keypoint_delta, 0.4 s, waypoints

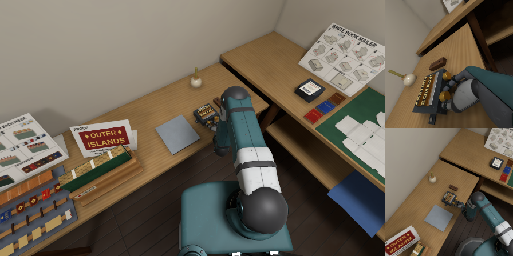R 110 888 592, -63 23 74, 75 41 51, 8, tips 7 30 125, 22 63 126, 7 45 70. Base. Head -2 58. Camera 923, 0 85 53, 100 0 0

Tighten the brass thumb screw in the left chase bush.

R500500500497499497504502502t508498500i493503499m500500500 B500500500
